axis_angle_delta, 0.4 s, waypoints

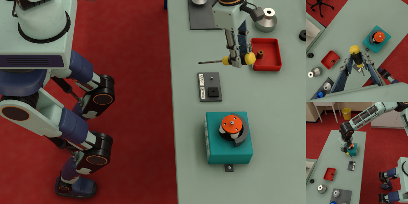R 579 -124 984, 26 -19 -95, -57 -82 1, 32. Base. Camera 337 -857 1891, 1 54 -84, 100 0 1

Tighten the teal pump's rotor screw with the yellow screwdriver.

position: -2.8 -7.7 5.7; rotation: -0.50 -0.48 -0.72 28.0; gripper: 2.3
